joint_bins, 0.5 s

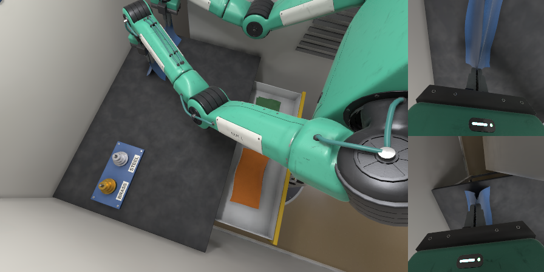R joints 47 -4 -2 55 -1 -97 84, 762 -201 928, 8 1 -100, -98 -16 -8, 2. L joints 49 -12 -25 51 9 -96 -55, 726 0 927, 7 1 -100, -99 -15 -7, 3. Torso joints 780. Base. Camera 284 385 1606, 13 -27 -96, -89 -46 0

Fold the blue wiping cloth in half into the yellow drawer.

128 128 129 126 127 130 128 7 128 128 128 126 128 130 128 7 161 128 128 128
